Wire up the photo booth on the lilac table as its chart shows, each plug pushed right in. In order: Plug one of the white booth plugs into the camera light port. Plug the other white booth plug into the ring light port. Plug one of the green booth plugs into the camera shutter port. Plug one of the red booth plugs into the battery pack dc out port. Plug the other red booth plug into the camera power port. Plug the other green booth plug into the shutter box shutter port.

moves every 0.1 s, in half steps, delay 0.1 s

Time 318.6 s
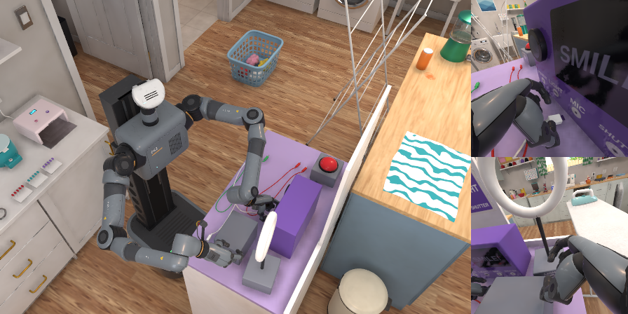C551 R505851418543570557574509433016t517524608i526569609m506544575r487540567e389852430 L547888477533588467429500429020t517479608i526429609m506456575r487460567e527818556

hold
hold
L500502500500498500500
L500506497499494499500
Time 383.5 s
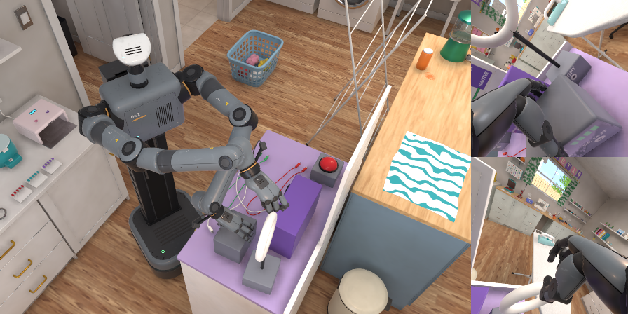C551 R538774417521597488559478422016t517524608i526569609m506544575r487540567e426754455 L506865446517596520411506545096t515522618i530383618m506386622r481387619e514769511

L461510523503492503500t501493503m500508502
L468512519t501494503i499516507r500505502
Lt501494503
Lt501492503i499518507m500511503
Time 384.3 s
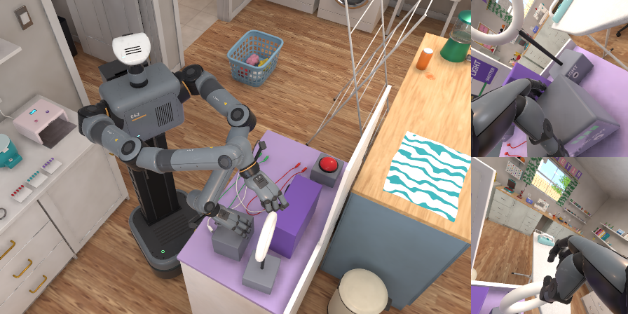C551 R537774417521597488559478422016t517524608i526569609m506544575r487540567e426754455 L504864448518596520409508541096t515519619i530383618m506385621r481386618e512769510

Lt501487505i499515506m500508502
Lt501485505i499515506
L497498503500500500500t502484506m500509502
Lt502483506i499517506r500504501
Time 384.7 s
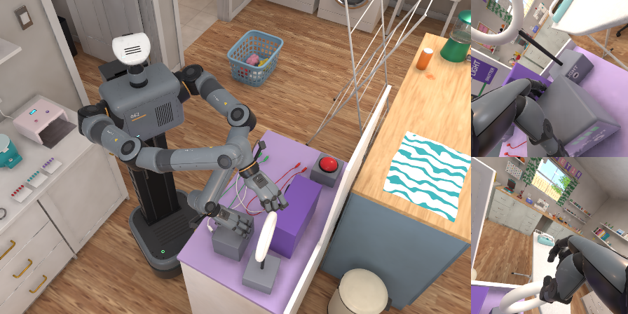C551 R537774417521597488559478422016t517524608i526569609m506544575r487540567e426754455 L504864447518596520409508541096t515520619i530384618m506386622r481387618e513769510

Lt501482506i499517506
Lt502479507i499516506
Lt501484506i499512505m500506501r500502501
Lt500495502i500504502m500502500r500501500
Lt500501500i500501500m500499500r500499500
Lt500502498i500500499m500499499r500499499
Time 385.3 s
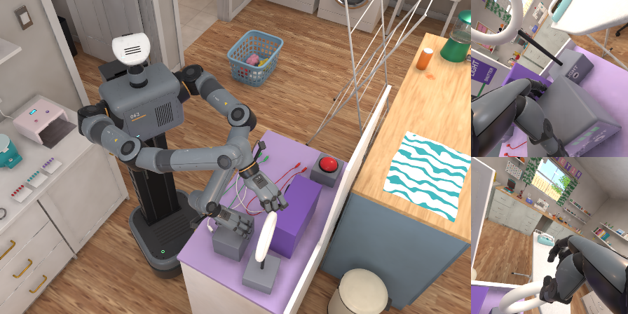C551 R537774417521597488559478422016t517524608i526569609m506544575r487540567e426754455 L504864447517596521409507541096t515521618i530384618m506386622r481388618e513769511

Lt500502497i500500499m500499499r500498499
Lt500503497i500500499m500501499r500497498
Lt500506496i500496497m500497496r499493495
Lt501511493i501489490m500488488r499488490
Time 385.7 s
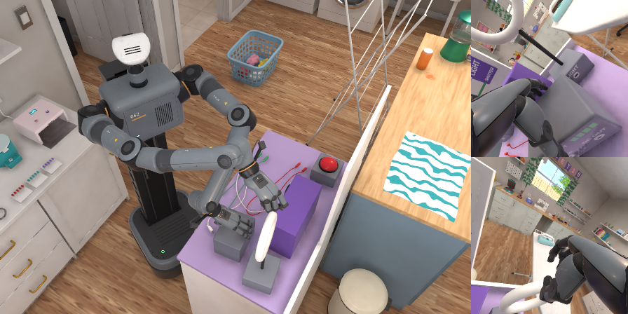C551 R537774417521597488559478422016t517524608i526569609m506544575r487540567e426754455 L504864448517596521409508541096t515522617i531380615m506381620r481386617e513769511

Lt501513492i501489489m500488487
Lt501514491i501494493m500492492r499491493
L501500499t500511492i500500499m500498498
Li500502502m500501501r500497498
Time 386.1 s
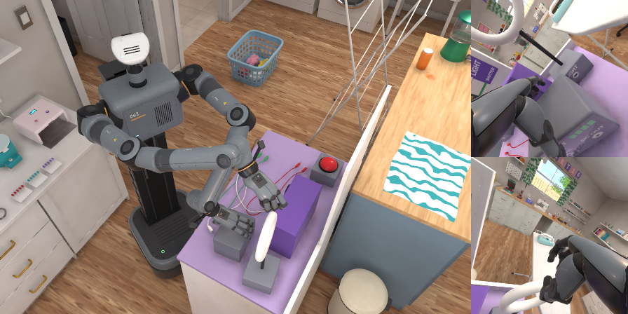C551 R536774417521597488559478422016t517524608i526569609m506544575r487540567e426754455 L504864448518596520409508541096t516533611i532370605m506370608r480374608e513769510

Lt500500499
hold
L496500501i500501501m500500501
L487506507503500503500
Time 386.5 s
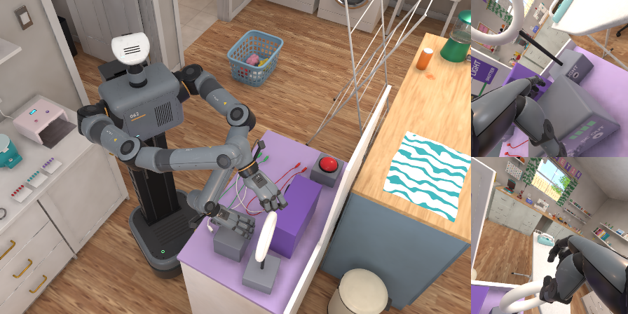C551 R536774417521597488559478422016t517524608i526569609m506544575r487540567e426754455 L504864448518596520409508541096t517535608i532371607m506371609r480371606e513769510

L478508512504500507500
L484498509
L494484505
L500466500
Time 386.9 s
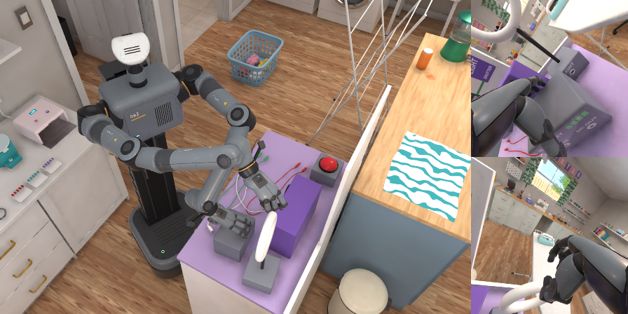C551 R536774417521597488559478422016t517524608i526569609m506544575r487540567e426754455 L500864449515596522409505541096t517535608i532372608m506371609r480371606e513769510

L501452499
L500446500
L500448500
L500468500
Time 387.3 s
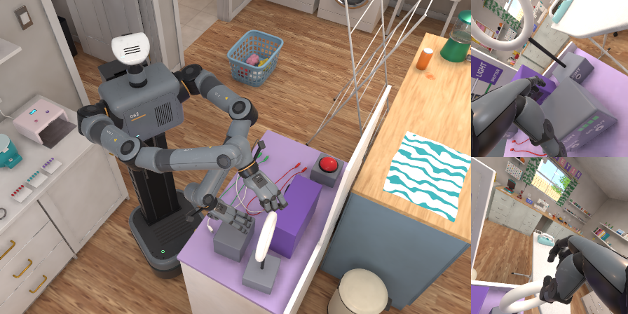C551 R536774417521597488559478422016t517524608i526569609m506544575r487540567e426754455 L500854449515596522409505541096t517535608i532372608m506371609r480371606e514763512

hold
hold
hold
hold
L506498497501498513500
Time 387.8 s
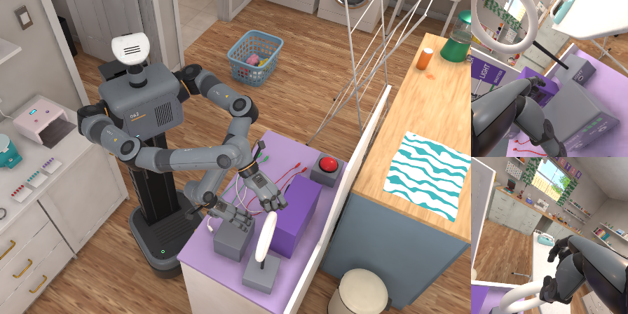C551 R536774417521597488559478422016t517524608i526569609m506544575r487540567e426754455 L501851449515596522409505541096t517535608i532372608m506371609r480371606e515761513

L511498495504496527500
L516498493503498533500
L517498492501498533500
L516496493502498531500
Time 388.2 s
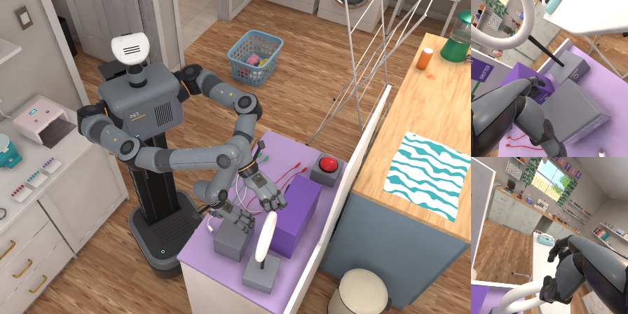C551 R536774417521597488559478422016t517524608i526569609m506544575r487540567e426754455 L502851448496597524409486540096t517535608i532372608m506371609r480371606e519762517

L514496492502498531500
L512498492502496531500
L512498492502496531500
L514498492502498531500
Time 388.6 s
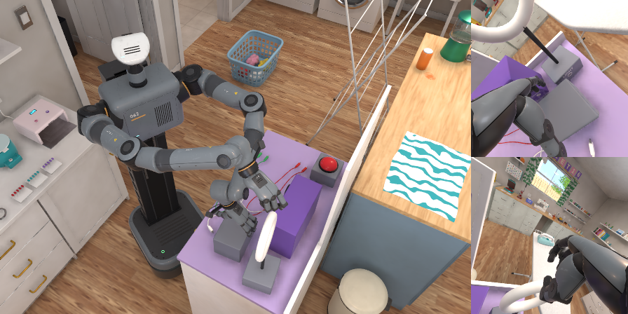C551 R536774417521597488559478422016t517524608i526569609m506544575r487540567e426754455 L504850446473593525414465537096t517535608i532372608m506371609r480371606e524766523

L516498493501498530500
L516498493502496531500
L512502492501498530500
L506526495501498518500
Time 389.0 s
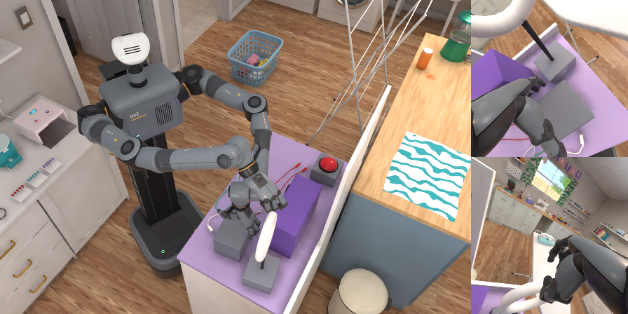C551 R537774417521597488559478422016t517524608i526569609m506544575r487540567e426754455 L507849445454585526423447535096t517535608i532372608m506371609r480371606e526771526

L501550499
L499560501
L499558501
L499550501
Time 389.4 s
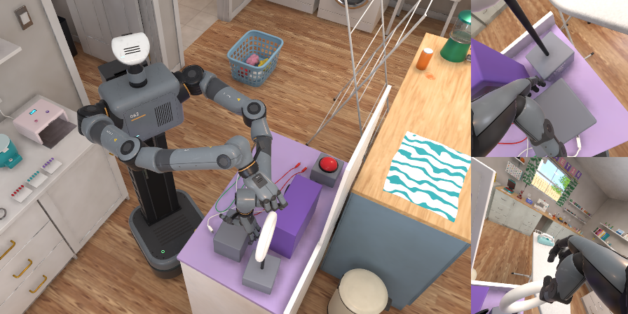C551 R536774417521597488559478422016t517524608i526569609m506544575r487540567e426754455 L507860444447581526427441534096t517535608i532372608m506371609r480371606e525778526

L497542503
L493530504
L490518504
L487508504
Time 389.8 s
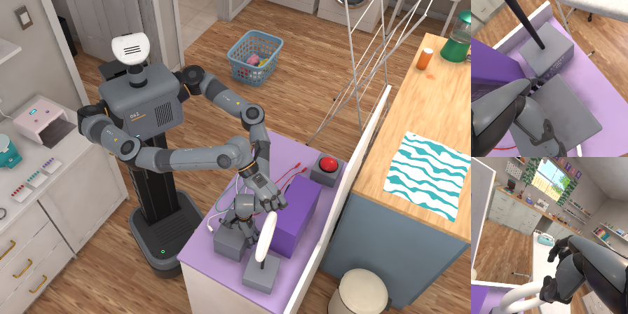C551 R537774417521597488559478422016t517524608i526569609m506544575r487540567e426754455 L506868445447581526427441534096t517535608i532372608m506371609r480371606e524782524

L484502507
L486500508
L484500509
L480500511
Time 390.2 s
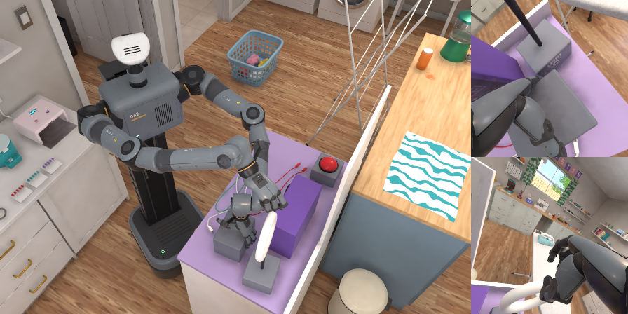C551 R537774417521597488559478422016t517524608i526569609m506544575r487540567e426754455 L504869446447581525427441534096t517535608i532370607m506369609r480371606e524782525

L474500513m500502501
L470500515i500504503m500503501
L470500515
L473502515i499505504m500504502
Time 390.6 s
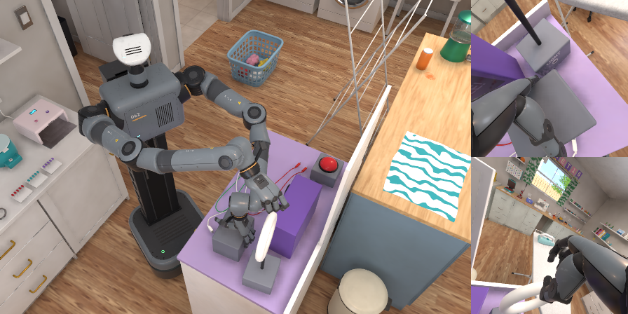C551 R537774417521597488559478422016t517524608i526569609m506544575r487540567e426754455 L502869447447581525427441534096t517535608i532370606m506369608r480370605e525782526

L478500512m500505502r500502501
Li499505505
Lm500505502
Li499505504m500505503r500502502
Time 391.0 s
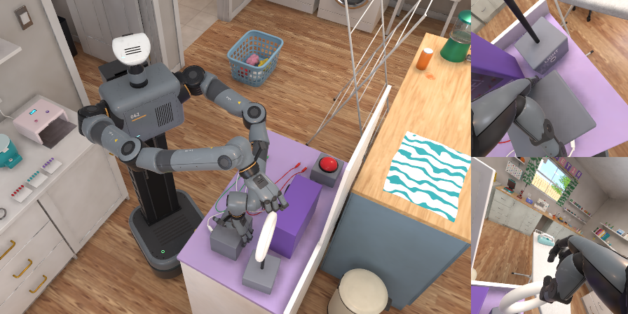C551 R537774417521597488559478422016t517524608i526569609m506544575r487540567e426754455 L500869447447581525427441534096t517535608i532370607m506369608r480370605e525781526

hold
Li499506503m500505503
Lr500502501
L486500508
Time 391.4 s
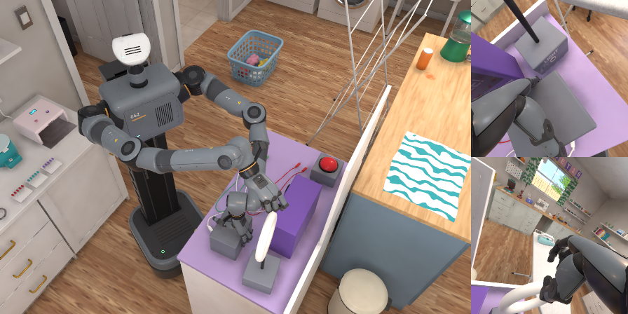C551 R537774417521597488559478422016t517524608i526569609m506544575r487540567e426754455 L500869447447581525427441534096t517535608i532372608m506370609r480371606e525781526

L486500508
L481500509r500502501
L477500514m500506503
L473500515
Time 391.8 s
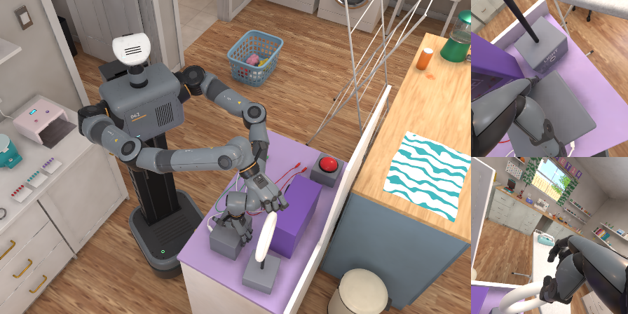C551 R537774417521597488559478422016t517524608i526569609m506544575r487540567e426754455 L500869448447581525426442535096t517535608i532372608m506370609r480371605e525781526

L474500513
L477500511r500503502
L481500509
L491496505i499505504
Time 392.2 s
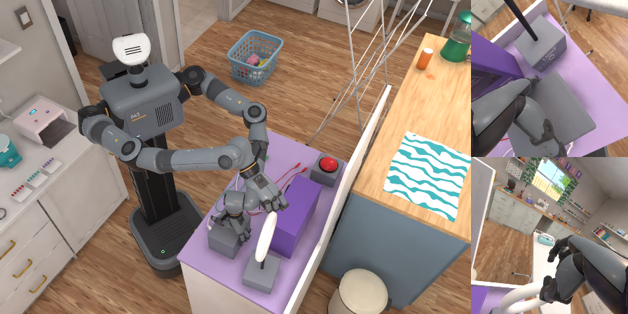C551 R537774417521597488559478422016t517524608i526569609m506544575r487540567e426754455 L498869448447581525426442534096t517535608i532372608m506370609r480371605e525781526

L503490500m500507503
L507476496
L507456496r500501500
L506438497m500502501r500498499
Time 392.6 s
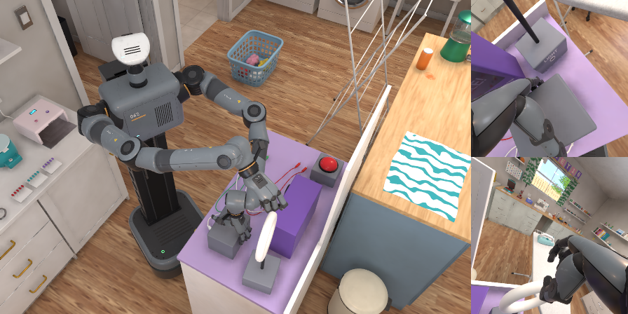C551 R536774417521597488559478422016t517524608i526569609m506544575r487540567e426754455 L499865448447581525427441534096t517535608i531375611m506374611r480373607e525780526

L506426497i500499499
L503426500i500496497m500498499
L499434501m500496498
L496460501m500495498
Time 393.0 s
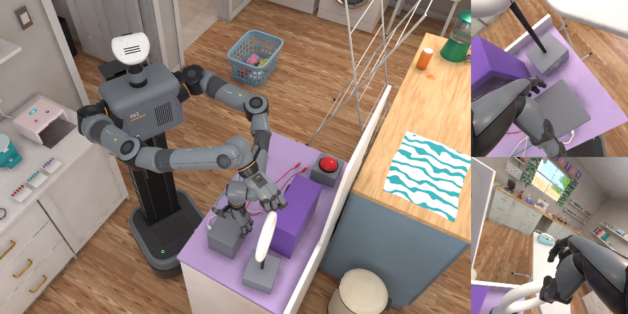C551 R536774417521597488559478422016t517524608i526569609m506544575r487540567e426754455 L500850448447581525427441534096t517535608i531374610m506375611r480371606e528773528

hold
L500500500
hold
hold
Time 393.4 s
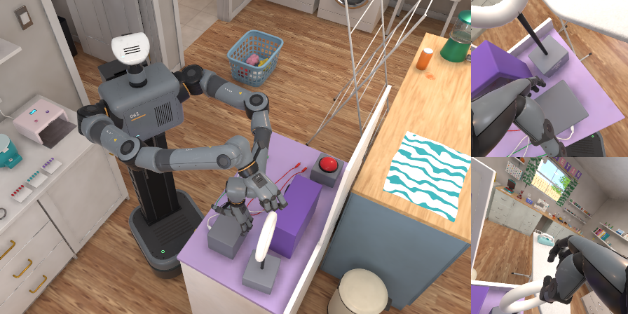C551 R536774417521597488559478422016t517524608i526569609m506544575r487540567e426754455 L500847448447581525427441534096t517535608i532373609m506371609r480371606e528771529

Lt500498502i500502503m500507503r500501501
Lt500492507i499509508m500538506r502524508
Lt500484512i498517513m500571489r506563502
Lt500481512i498520512m500572471r507579475
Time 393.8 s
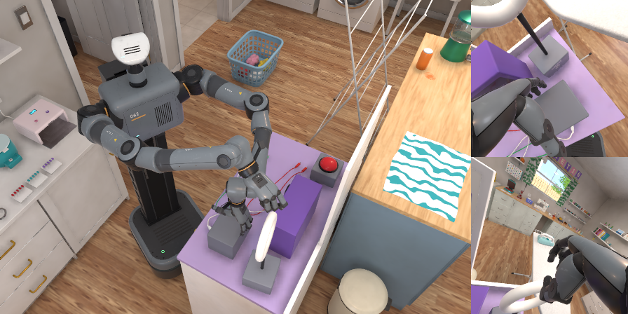C551 R536774417521597488559478422016t517524608i526569609m506544575r487540567e426754455 L500847448447581525427441534096t517531612i531377613m506394615r481385612e528771529

Lt500485508m500547464r505562453
Lm500518476
hold
Lm500502494r500501494
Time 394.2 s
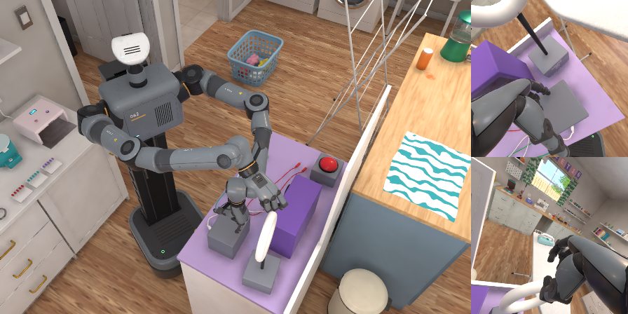C551 R536774417521597488559478422016t517524608i526569609m506544575r487540567e426754455 L500847448447581525427441534072t517514622i529394623m506455580r487459570e528771529

R496500501t500497500i500503500 L499498501t500497501i499508502
R481498507503498497500 L494496500497502500500t500492502i499514502
R463498516507494496500 L492494500494502500500t500489502i499516499
R443500521509492497500 L490492498494502500500t500490501i499512495
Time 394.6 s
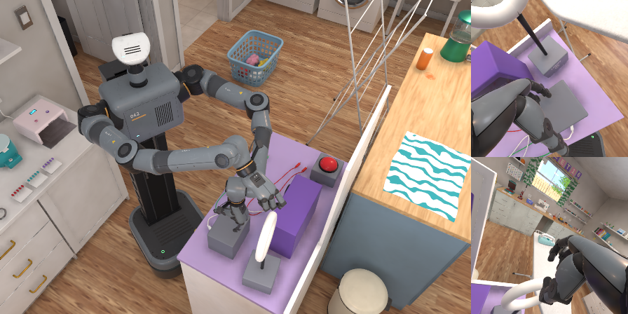C551 R535774418522597489559478422019t517522608i526571609m506544575r487540567e424755453 L500847448447581525427441535065t517510623i528402625m506456576r487460567e528771529

R427502525510492496500 L489492497496502501500t500490499i499511489
R416504533513490496500 L489492497496502501500t500490493i499511486
R407504541514490498500 L490492498494502500500t500489488i499511489
R405502545516492496500e415536462 L489492500494502500500t500488485i499510494
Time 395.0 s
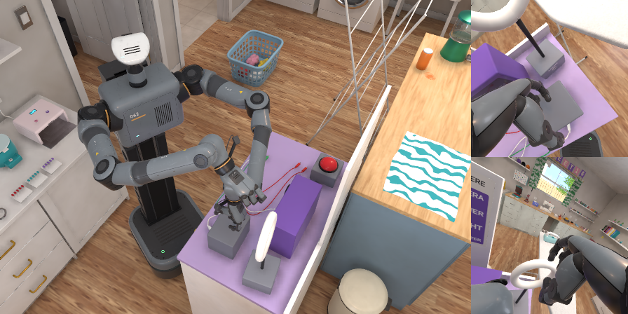C551 R520774424526597497563481425020t517521608i526572609m506544575r487540567e408761441 L497845447447582523428442538042t517496623i527420615m506456575r487459567e529770530

R405502548518492496500 L486490500493502501500t500489489i499508498
R408502551520494498500 L487490498492502500500t500489495
R409500553520496501500 L487490501492502500500t500495500i500501500
R412498556521496502500 L487488501492502500500t500495499i499507498m500500498r500500499
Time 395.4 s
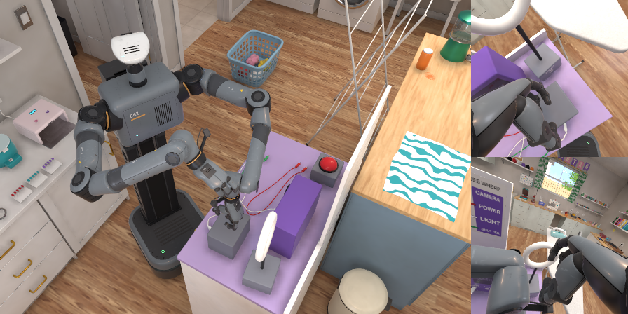C551 R497775437529595512567489426020t517521608i526572609m506544575r487540567e389768434 L494843447447583519428445543020t517481608i526431609m506456575r487459567e529769531

R415498561524498502500 L486488502492504500500t500501499i500501500m500500499r500501500
R418496564527500505500 L486488502492504500500t500497499
R419494566527502508500 L484486501492502500500t501495498i500503499r500500499
R423494567528504509500e466510502 L486486502492502500500t501487496i499511495m500500497r500500497
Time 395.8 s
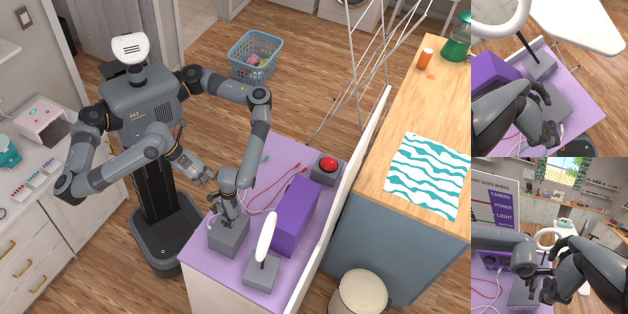C551 R479774450528592529567503426020t517521608i526572609m506544575r487540567e375771432 L491840447448584514429448548017t517478608i526432608m506456574r487460567e530768534

R427494572528506509500 L484488504490502498500t499500500i500499501m500500501r500499500
R431492576528506512500 L486488502490502498500t499503501r500500501
R434490579529508514500 L487486504492502500500r500500502
R436490580528512515500 L486488505492502500500t500502501
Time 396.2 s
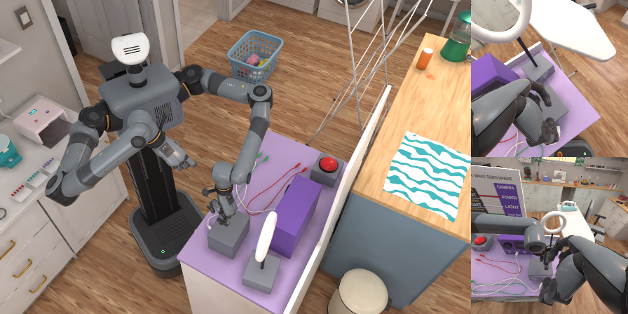C551 R465772465524587543563520425020t517521608i526572609m506544575r487540567e367772433 L488838447449586509429452552011t517474606i526435608m506456574r487460566e531767536

R440490582528514518500 L486488505492500500500i500499500
R444490586528514518500e500474500 L489488505493500498500e501496504
R448490588526516519500e499462501 L490490504493502498500e501488504
R451490585525516520500e508464500 L490492504492502500500
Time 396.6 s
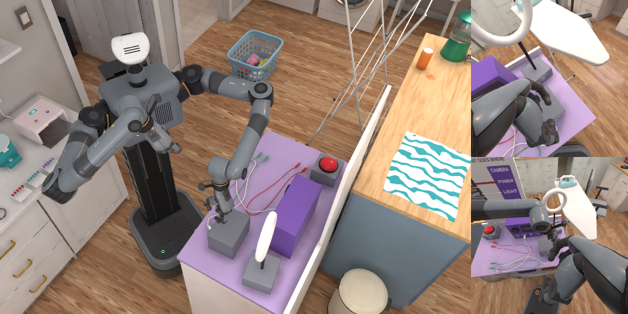C551 R450770486519578560550545426020t517521608i526572609m506544575r487540567e366769433 L485835448450586504430457556015t517476607i526432609m506456575r487460567e532765538

R457490579524516519500 L490492504492500500500
R464492567518514516500 L491490503493500498500
R473494550514512515500 L491492503
R484496526 L496496501497500500500
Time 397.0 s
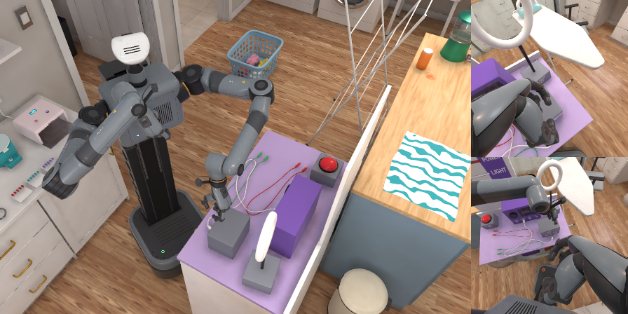C551 R441768502517571568534561428020t517521608i526572609m506544575r487540567e368762433 L483833448451587499430460559015t517476607i526432609m506456575r487460567e533763539

hold
hold
hold
B500500501
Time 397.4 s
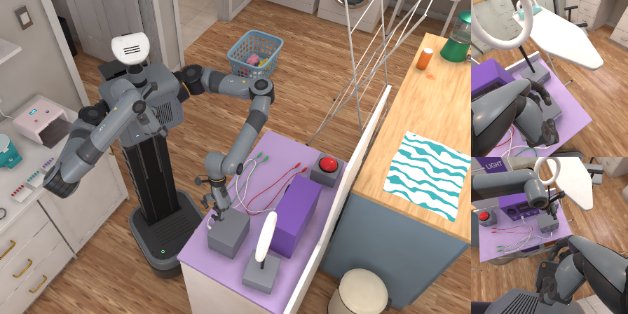C551 R439767504517570570531563429020t517521608i526572609m506544575r487540567e370761433 L483833448451587499430461559015t517476607i526432609m506456575r487460567e533763540

B505500510
B513500527
L504502499 B521501546
R511502495501500501500 B526501558
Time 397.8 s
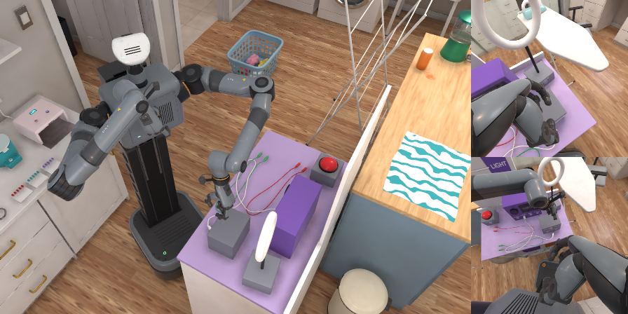C551 R442767503513570570535563431020t517521608i526572609m506544575r487540567e375761430 L489832450451587496426462556015t517476607i526432609m506456575r487460567e535763542

B528502561
L506502503 B526501555
B521501543
L490494504 B513500525
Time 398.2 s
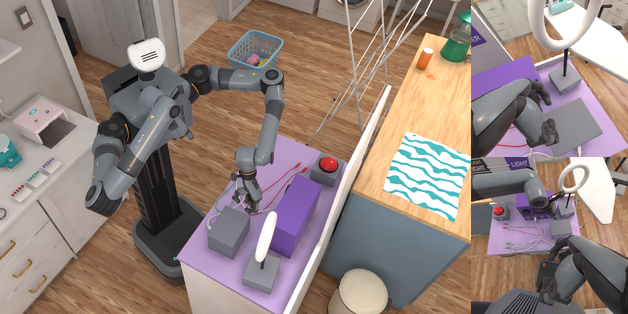C551 R461768500500569572546564438020t517521608i526572609m506544575r487540567e405761417 L516833456452587488418460542015t517476607i526432609m506456575r487460567e542763556

hold
L490496498
hold
hold
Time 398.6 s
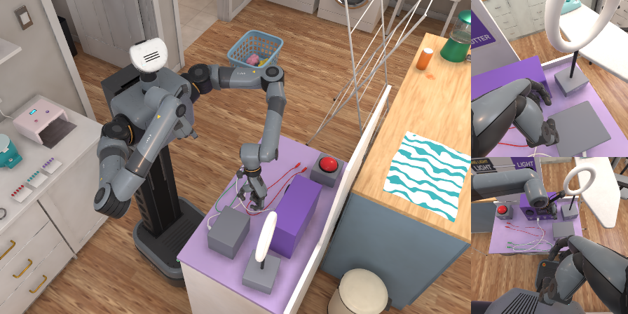C551 R462767500498569572548564440020t517521608i526572609m506544575r487540567e413761414 L518833458453587486417461540015t517476607i526432609m506456575r487460567e544763559

hold
hold
hold
hold
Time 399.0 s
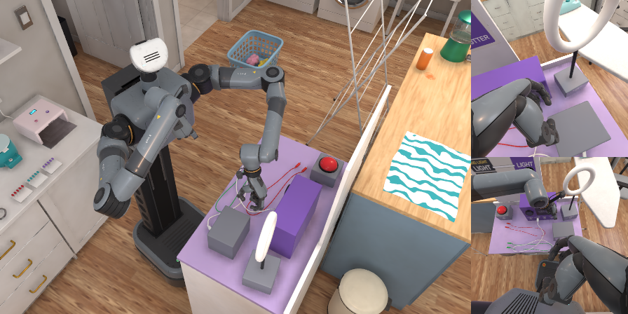C551 R463767500498569572548564439020t517521608i526572609m506544575r487540567e413761414 L518833458452587486417461540015t517476607i526432609m506456575r487460567e544763559

hold
R500508500e500508500 L500508500e500508500
R501522501e500522500 L501524501e500522500
R503538500e500538500 L500538500e500538500
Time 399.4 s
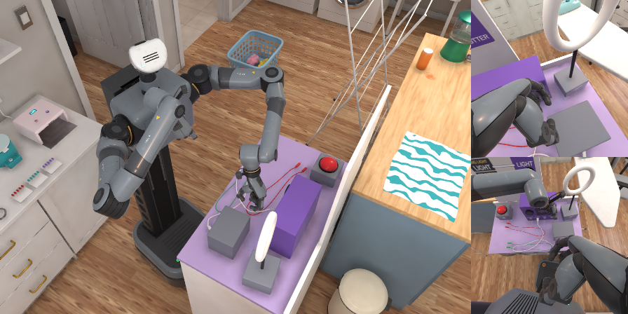C551 R462769500498570572548564439020t517521608i526572609m506544575r487540567e413762414 L518834458453587486417461540015t517476607i526432609m506456575r487460567e544763559

R501548499e499546499 L501546499e500546500
R499548499e496544498 L500548500e501544499
R497538500e497536500 L497538500e500534500
R499530501e501534501 L497530500e500534500
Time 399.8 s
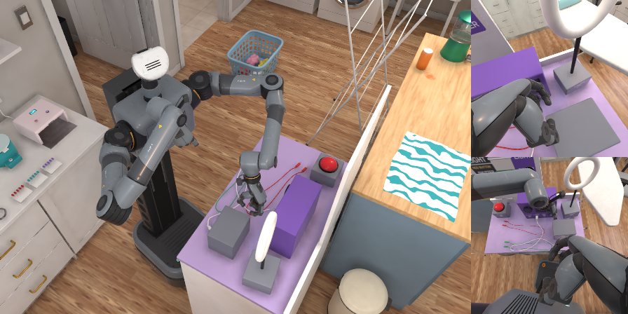C551 R462778500498569572548564440020t517521608i526572609m506544575r487540567e412771414 L518843458453587486417461540015t517476607i526432609m506456575r487460567e544773559

R500520500e504526502 L500520500e499528501
hold
hold
R499500501
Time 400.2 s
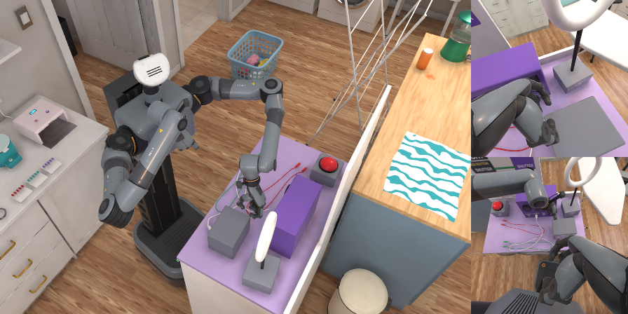C551 R463782500498569572548564440020t517521608i526572609m506544575r487540567e413776414 L518848458453587486417461540015t517476607i526432609m506456575r487460567e544778559

hold
hold
R504516510498510507500
R509532521497522517500
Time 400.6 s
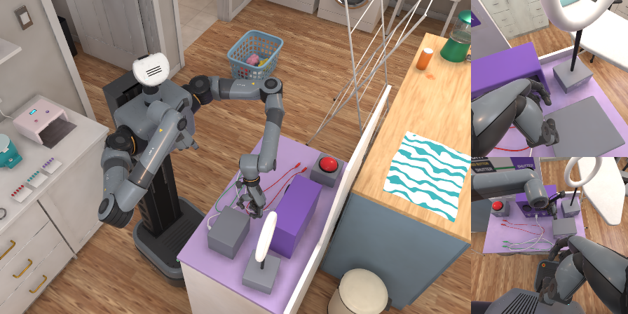C551 R462783500499570572547564439020t517521608i526572609m506544575r487540567e413776414 L518848458453587486417461540015t517476607i526432609m506456575r487460567e544778559

R515538527495526521500
R516540529494528520500
R515544524491530520500
R514546520490530518500
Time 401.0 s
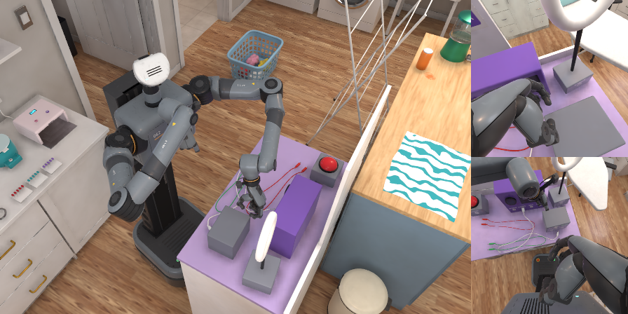C551 R465792506502573569523567429020t517521608i526572609m506544575r487540567e421771417 L518848458453587486417461540015t517476607i526432609m506456575r487460567e544778559

R515546519490530518500
R515548519488530517500
R516550517487530515500
R518552513488530514500
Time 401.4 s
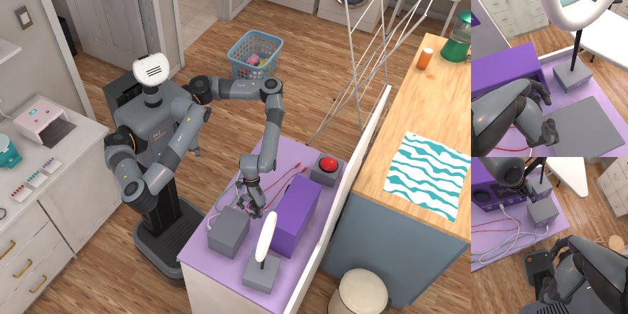C551 R469803510506579561496561421020t517521608i526572609m506544575r487540567e432767423 L518848458453587486417461540015t517476607i526432609m506456575r487460567e544778559

R518554510487530512500
R517556506484530512500
R517560503483530511500
R520562501480528508500
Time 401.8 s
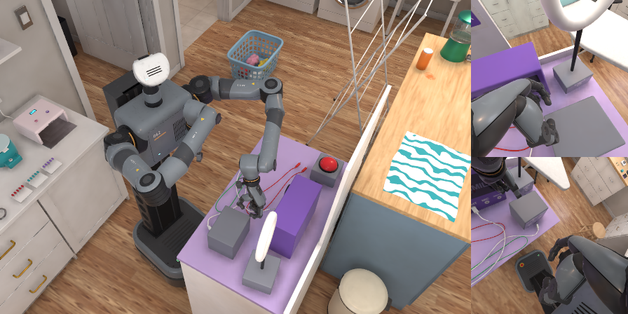C551 R473815512510586550472550418020t517521608i526572609m506544575r487540567e442766429 L518848458453587486417461540015t517476607i526432609m506456575r487460567e544778559

R518564496479528506500
R516568493477528505500
R514570489474526502500
R515572483473524501500
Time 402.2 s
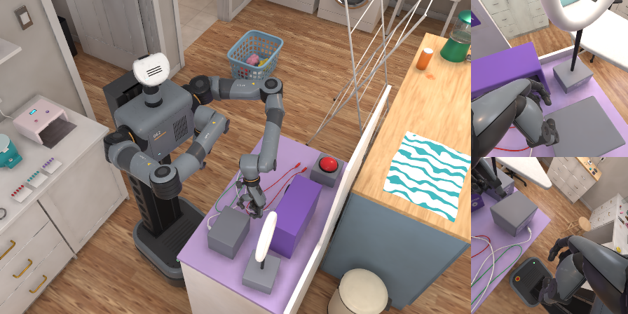C551 R477831510514594531452534419020t517521608i526572609m506544575r487540567e451767437 L518848458453587486417461540015t517476607i526432609m506456575r487460567e544778559

R513572479473522498500e531502539
R512574478472520496500e533490549
R511574471469518496500e533494549
R509572466468516495500
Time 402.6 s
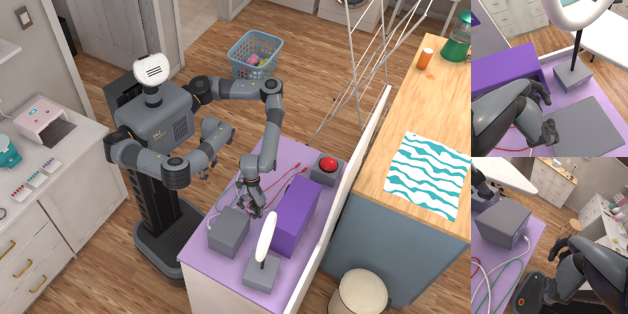C551 R480848504519598507439517423020t517521608i526572609m506544575r487540567e458767446 L518848458453587486417461540015t517476607i526432609m506456575r487460567e544778559

R508570462466514493500
R507570455466514493500
R507568449466512496500
R509566445468512498500
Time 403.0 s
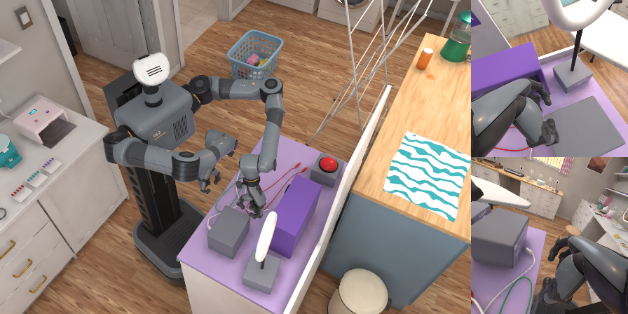C551 R482864494522595480431500428020t517521608i526572609m506544575r487540567e465772456 L518848458453587486417461540015t517476607i526432609m506456575r487460567e544778559

R513560438469516499500
R514552437473518501500
R513540444480514502500
R507528455486510502500
